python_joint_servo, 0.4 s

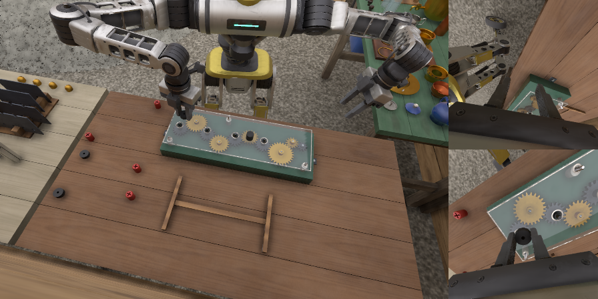R joints 107 55 -101 131 -81 86 -80, 323 -182 956, 0 0 -100, 43 91 0, 28. L joints 136 104 -121 126 -71 96 -59, 283 340 976, 3 -38 -93, 100 5 1, 48. Torso joints 378. Base. Camera 809 -50 1559, -51 0 -86, -4 100 2
right.servo_j([1.868, 0.958, -1.767, 2.288, -1.407, 1.499, -1.395])
right.gripper.move(0.028)
left.servo_j([2.373, 1.815, -2.114, 2.197, -1.235, 1.670, -1.023])
left.gripper.move(0.048)
torso.move(0.378)
base.move(0.000, 0.000, 0.000)

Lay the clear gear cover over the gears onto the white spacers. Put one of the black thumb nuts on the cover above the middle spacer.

right.servo_j([1.832, 0.546, -1.702, 2.208, -1.389, 1.443, -1.403])
right.gripper.move(0.000)
left.servo_j([2.259, 1.913, -2.069, 2.150, -1.287, 1.728, -1.300])
torso.move(0.379)
